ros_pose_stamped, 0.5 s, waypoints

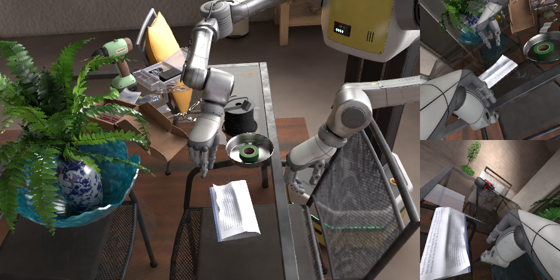R 807 -2 818, 13 5 -99, 93 33 14, 12, tips 15 32 136, 17 73 139, 7 47 75, -11 44 66. L 689 240 838, -10 8 -99, -77 63 13, 17, tips 16 -34 134, 25 -67 136, 7 -67 136, -11 -67 131. Camera 1313 649 1554, -50 -61 -61, -73 67 -8
right_pose: {position: {x: 0.8074, y: -0.0017, z: 0.8175}, orientation: {x: 0.575, y: 0.815, z: 0.059, w: 0.037}}
right_gripper: {position: 0.0121}
right_thumb: {thumb_x: 0.0152, thumb_y: 0.0316, thumb_z: 0.1362}
right_index: {index_x: 0.0166, index_y: 0.0730, index_z: 0.1389}
right_middle: {middle_x: 0.0068, middle_y: 0.0469, middle_z: 0.0752}
right_ring: {ring_x: -0.0107, ring_y: 0.0443, ring_z: 0.0662}
left_pose: {position: {x: 0.6888, y: 0.2403, z: 0.8384}, orientation: {x: 0.427, y: -0.902, z: -0.057, w: 0.027}}
left_gripper: {position: 0.0168}
left_thumb: {thumb_x: 0.0158, thumb_y: -0.0339, thumb_z: 0.1339}
left_index: {index_x: 0.0247, index_y: -0.0670, index_z: 0.1357}
left_middle: {middle_x: 0.0066, middle_y: -0.0670, middle_z: 0.1357}
left_ring: {ring_x: -0.0112, ring_y: -0.0671, ring_z: 0.1314}

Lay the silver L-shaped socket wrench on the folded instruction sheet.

right_pose: {position: {x: 0.8071, y: -0.0012, z: 0.8171}, orientation: {x: 0.576, y: 0.815, z: 0.059, w: 0.037}}
right_gripper: {position: 0.0734}
right_thumb: {thumb_x: 0.0085, thumb_y: -0.0108, thumb_z: 0.1331}
right_index: {index_x: 0.0167, index_y: 0.1128, index_z: 0.1342}
right_middle: {middle_x: 0.0069, middle_y: 0.0468, middle_z: 0.0804}
right_ring: {ring_x: -0.0107, ring_y: 0.0432, ring_z: 0.0708}
left_pose: {position: {x: 0.6889, y: 0.2401, z: 0.8382}, orientation: {x: 0.427, y: -0.902, z: -0.057, w: 0.027}}
left_gripper: {position: 0.0165}
left_thumb: {thumb_x: 0.0154, thumb_y: -0.0335, thumb_z: 0.1339}
left_index: {index_x: 0.0248, index_y: -0.0668, index_z: 0.1352}
left_middle: {middle_x: 0.0066, middle_y: -0.0672, middle_z: 0.1349}
left_ring: {ring_x: -0.0117, ring_y: -0.0668, ring_z: 0.1314}
